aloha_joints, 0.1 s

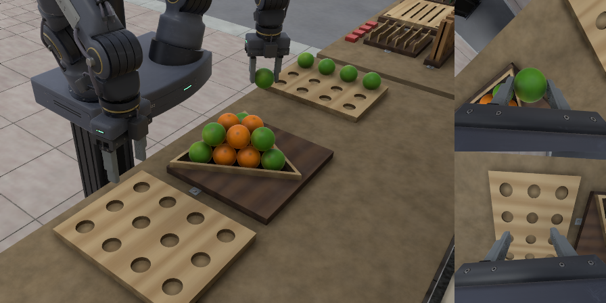R joints 11 17 -10 107 -21 51 -16, 400 -362 168, 0 0 -100, -15 99 0, 70. L joints -7 22 3 124 -33 42 -8, 357 175 134, -1 1 -100, 69 72 0, 56. Torso joints 542. Base. Camera 952 -806 701, -48 66 -58, 79 61 3
[-0.114, 0.392, 0.054, 2.168, -0.572, 0.733, -0.136, 0.50, 0.186, 0.303, -0.174, 1.867, -0.363, 0.886, -0.280, 0.63, 0.542, 0.000, 0.000, 0.000]

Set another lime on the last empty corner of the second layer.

[-0.233, 0.471, 0.100, 2.101, -0.560, 0.768, -0.035, 0.48, 0.186, 0.303, -0.174, 1.867, -0.362, 0.886, -0.281, 0.63, 0.542, 0.000, 0.000, 0.000]
